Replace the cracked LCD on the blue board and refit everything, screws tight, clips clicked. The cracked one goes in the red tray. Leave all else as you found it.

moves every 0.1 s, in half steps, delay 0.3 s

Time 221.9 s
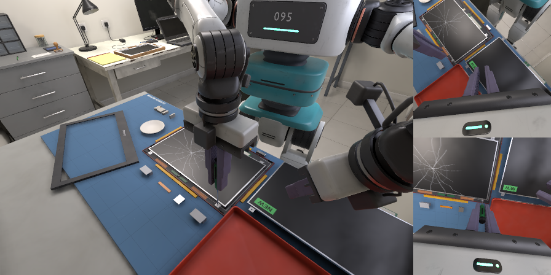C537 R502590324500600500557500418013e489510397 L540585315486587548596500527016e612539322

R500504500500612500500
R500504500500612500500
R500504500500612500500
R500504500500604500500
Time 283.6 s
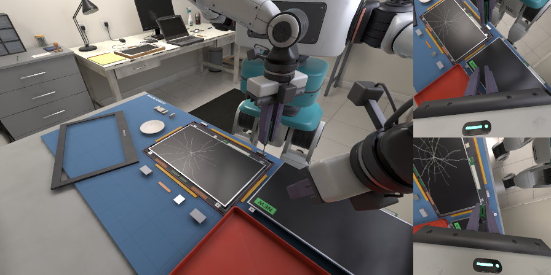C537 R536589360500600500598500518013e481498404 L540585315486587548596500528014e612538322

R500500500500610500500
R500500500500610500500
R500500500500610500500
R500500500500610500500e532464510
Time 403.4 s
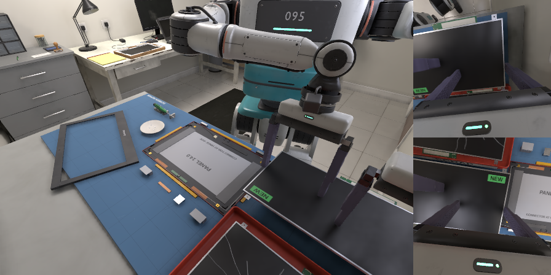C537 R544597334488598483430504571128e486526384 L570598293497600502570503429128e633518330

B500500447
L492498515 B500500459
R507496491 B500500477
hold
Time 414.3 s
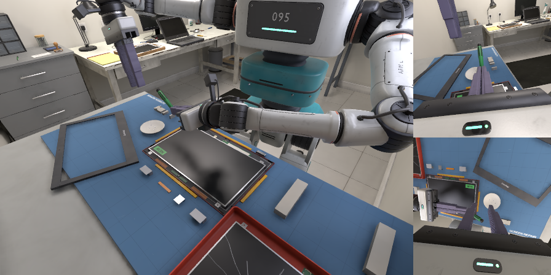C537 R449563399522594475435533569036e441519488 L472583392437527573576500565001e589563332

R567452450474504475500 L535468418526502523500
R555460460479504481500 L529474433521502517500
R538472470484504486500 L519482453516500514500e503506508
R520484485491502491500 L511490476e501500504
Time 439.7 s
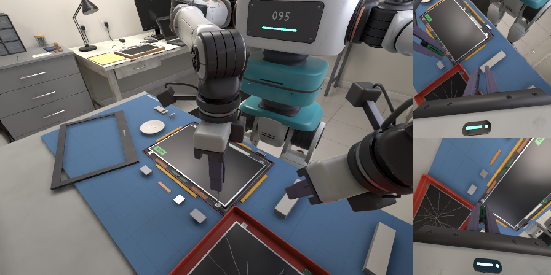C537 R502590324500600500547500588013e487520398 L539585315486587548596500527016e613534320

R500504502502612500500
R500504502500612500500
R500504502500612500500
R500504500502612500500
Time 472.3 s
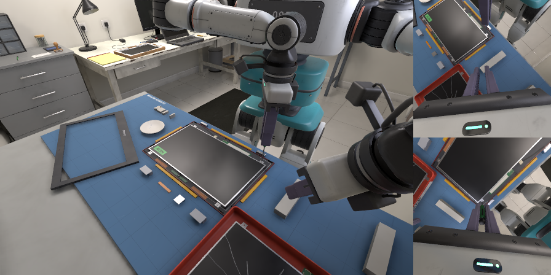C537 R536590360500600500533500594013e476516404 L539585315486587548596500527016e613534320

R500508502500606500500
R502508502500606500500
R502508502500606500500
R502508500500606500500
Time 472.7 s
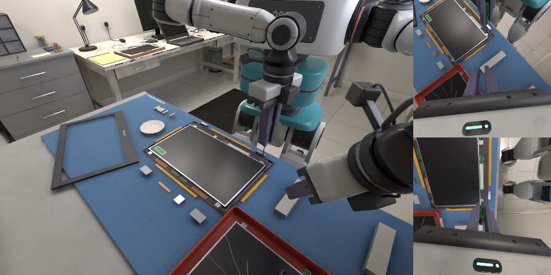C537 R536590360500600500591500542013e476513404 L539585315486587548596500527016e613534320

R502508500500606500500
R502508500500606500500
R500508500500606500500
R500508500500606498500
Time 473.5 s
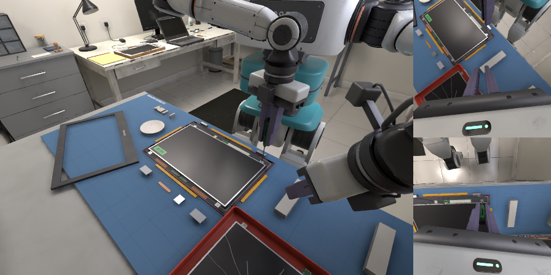C537 R536590360500600500541500409013e478508405 L539585315486587548596500527016e613534320

R500508500502562500500e506490499
R500508500502522500500
hold
hold
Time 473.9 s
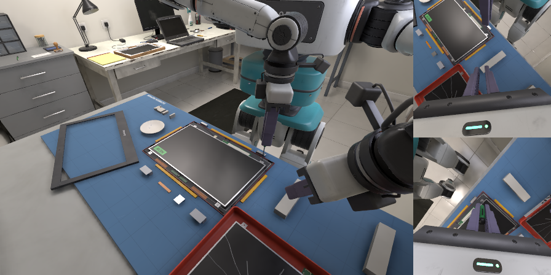C537 R536590359500600500469500405013e480504405 L539585315486587548596500527016e613534320

R500498502
R500492502500492500500
R500492500500454500500
R500496500500414500500
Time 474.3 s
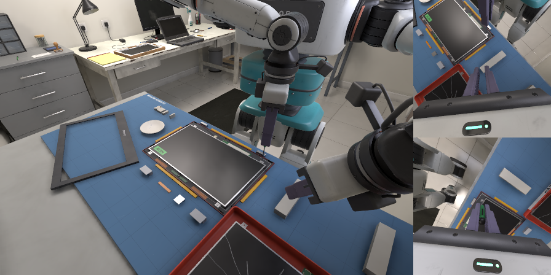C537 R536590359500600500466500406013e480504405 L539585315486587548596500527016e613534320

R500498500500396500500
R500500500500390500500
R500500502500390500500
R498500500500390498500
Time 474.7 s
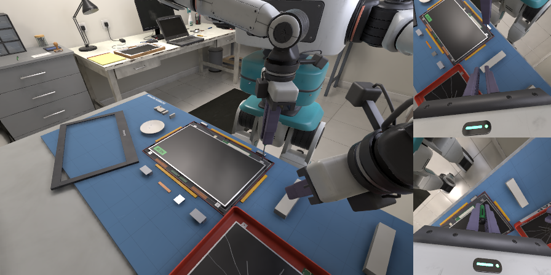C537 R536589360500600500518500402013e479506405 L539585315486587548596500527016e613534320

R498500500500390498500
R498500500500392500500
R500500502500390500500
R500500500500390500500
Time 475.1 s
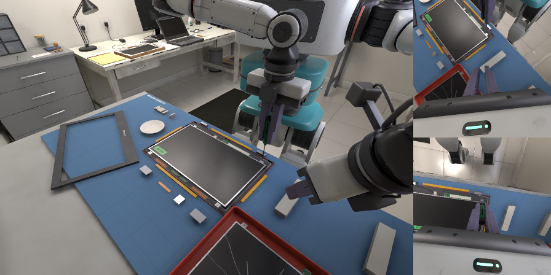C537 R536589360500600500585500447013e477510405 L539585315486587548596500527016e613534320

R500500498500390500500
R500500500500390500500
R500500500500390500500
R498500500500390500500
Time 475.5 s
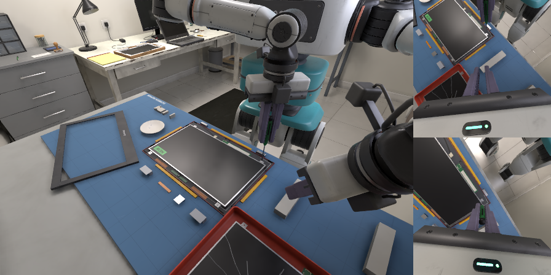C537 R536589360500600500596500527013e476513404 L539585315486587548596500527016e613534320

R500500500500390500500
R500500498500390500500
R500500498500390500500
R500500500502390500500
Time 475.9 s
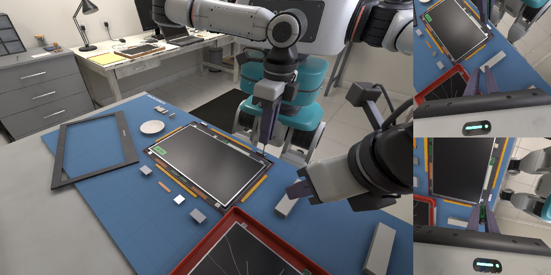C537 R536589360500600500545500589013e476516404 L539585315486587548596500527016e613534320

R500500500500390500500
R502500498500390500500
R500500498500390500500
R500500500500390500500
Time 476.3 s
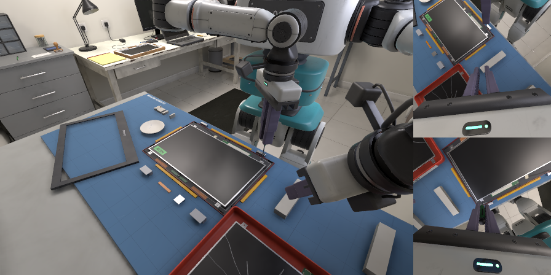C537 R536589360500600500465500593013e475518404 L539585315486587548596500527016e613534320

R500500500500390500500
R502500500500390500500
R502500500500390500500
R500500500500390500500
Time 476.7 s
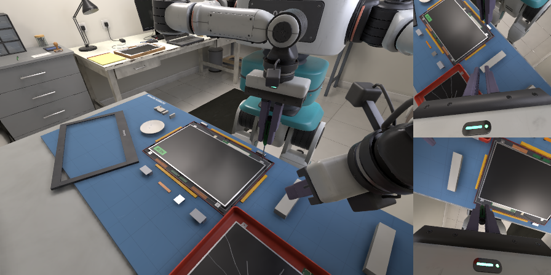C537 R536589359500600500407500537013e475520404 L539585315486587548596500527016e613534320

R500500500500390500500
R500500500500398500500
R502500502500436500500
hold
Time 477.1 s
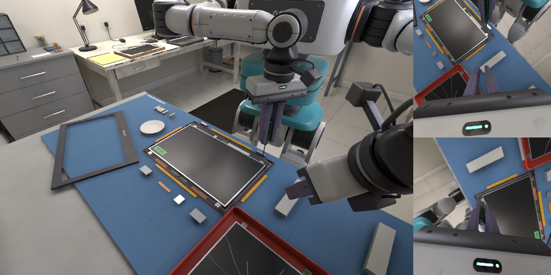C537 R536589359500600500410500456013e475522404 L539585315486587548596500527016e613534320

R500500500
R500500500500500500500
hold
R500502500
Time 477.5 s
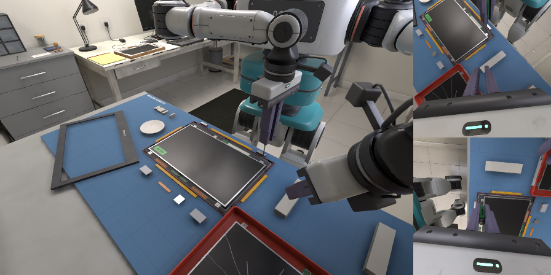C537 R536589359500600500426500433013e476522404 L539585315486587548596500527016e613534320

R500508500
R498514498500508500500
R498510498500546500500
R498508498500586502500
R498508498500606502500
R498508500500610500500
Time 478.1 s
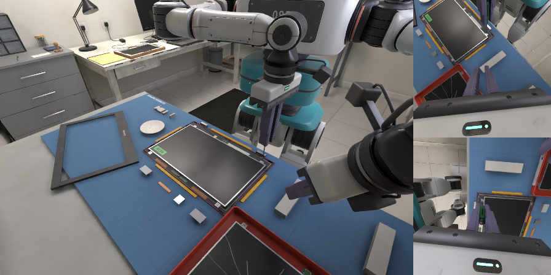C537 R536590359500600500422501438013e475523404 L539585315486587548596500527016e613534320

R496508501500612500500
R496508501500612500500e498488502
R498508500500612502500e502488500
R498508502500610502500
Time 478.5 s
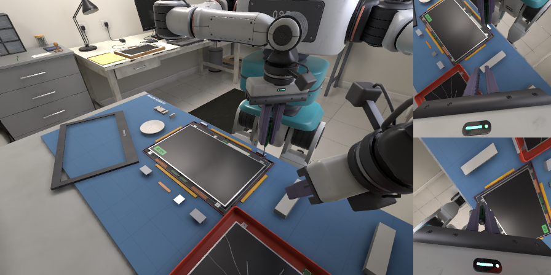C537 R536590359500600500401500511013e475522404 L539585315486587548596500527016e613534320

R498508502500610500500
R498508502500612500500
R498508502502612500500
R498508502502610500500
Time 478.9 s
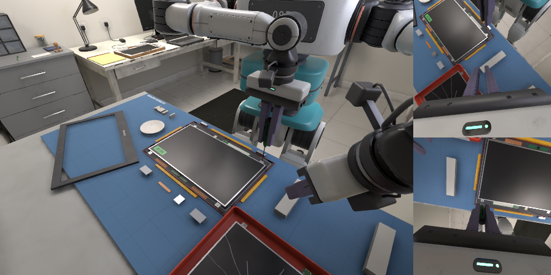C537 R536590359500600500441500580013e475520404 L539585315486587548596500527016e613534320

R498508502502610500500
R500508502500612500500
R500508502500612500500
R500508502500610500500
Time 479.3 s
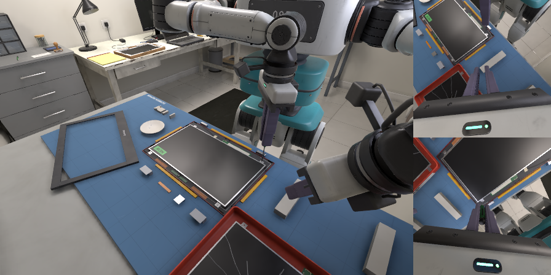C537 R536590359500600500519500598013e475518404 L539585315486587548596500527016e613534320

R502508502502610500500
R502508502500612500500
R502508502500612500500
R502508500500612498500e502484502
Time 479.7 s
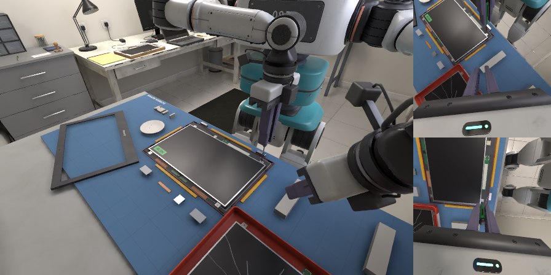C537 R536590360500600500590500543013e476517404 L539585315486587548596500527016e613534320

R502508500500610498500e502486502
R502508500500610500500
R502506500500612500500
R502506498500612500500
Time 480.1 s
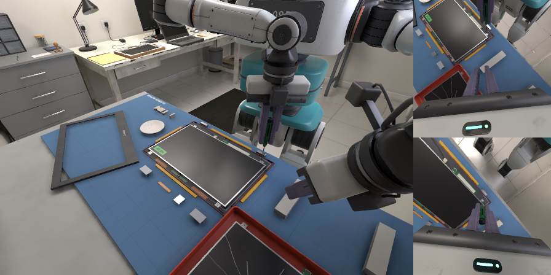C537 R536590360500600500596500472013e476513404 L539585315486587548596500527016e613534320

R500506498500610500500
R500506498498610500500
R500506498498612500500
R500506498500604500500
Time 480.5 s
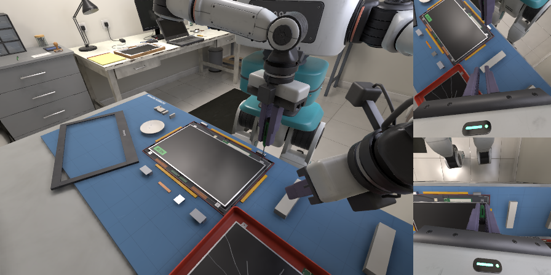C537 R536590360499600501535501406013e478511404 L539585315486587548596500527016e613534320

R500500498500566500500
R500494500498516500500
R500492500498458500500
R498494500500414500500
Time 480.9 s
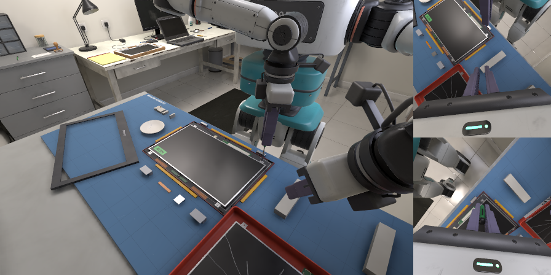C537 R536590360500600501470501404013e478508404 L539585315486587548596500527016e613534320

R498500500502394500500
R500500500500390500500
R500500500500390500500
R500500502500390500500
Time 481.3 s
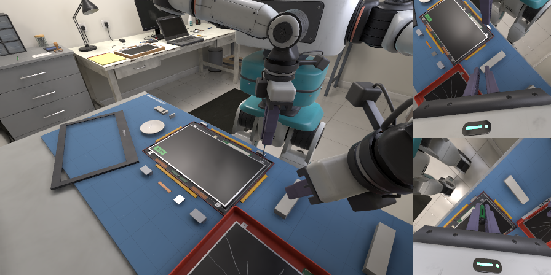C537 R536589360500600500509500400013e477510405 L539585315486587548596500527016e613534320

R500500500500388500500
R498500500500388500500
R498500500500390498500
R498500500500390498500
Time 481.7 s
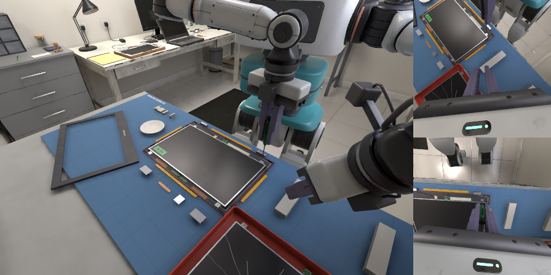C537 R536589360500600500580501440013e477513404 L539585315486587548596500527016e613534320

R500500500500388500500
R500500500500388500500
R500500498500390500500
R498500498500390500500
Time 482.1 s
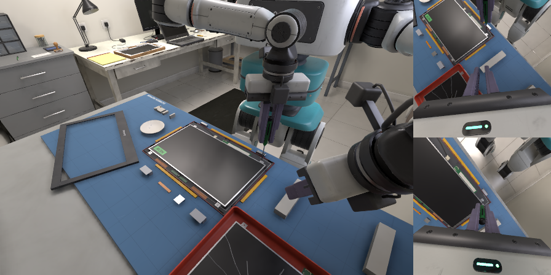C537 R536589360500600500598500519013e476516404 L539585315486587548596500527016e613534320

R500500500500388500500
R500500500500388500500
R500500500500390500500
R500500498500390500500
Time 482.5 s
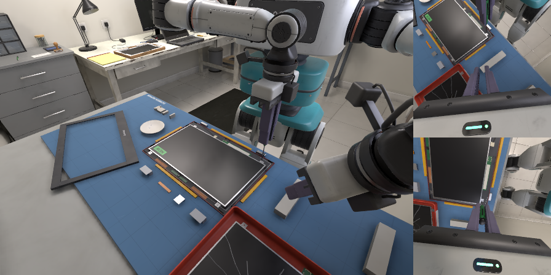C537 R536589360500600500542500591013e475518404 L539585315486587548596500527016e613534320

R500500498500390500500
R502500500500388500500
R502500500500388500500
R502500500500390500500
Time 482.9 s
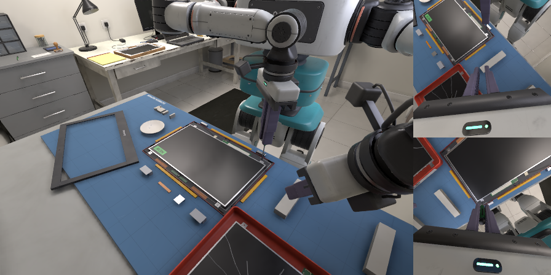C537 R536589359500600500471500596013e475520404 L539585315486587548596500527016e613534320

R500500500500390500500
R500500500500388500500
R500500500500388500500
R502500500500390500500
